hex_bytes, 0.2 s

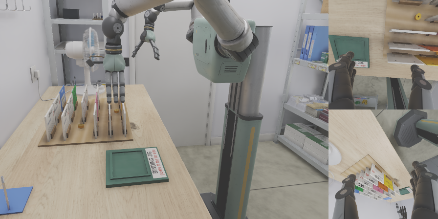R -104 231 1540, -11 94 -33, 95 -1 -32, 126, tips 0 -75 145, 23 74 147, 0 74 147, -23 74 147. L -174 281 931, 1 100 -1, -20 1 98, 126, tips 0 76 145, 23 -74 147, 0 -74 147, -23 -74 147. Base. Camera 485, 1 34 94, 100 -3 0

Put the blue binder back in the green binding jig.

7FA8097FE8008008000008008008008008008008008008008008008007FB7F77FF800800800000800800800800800800800800800800800800796926784
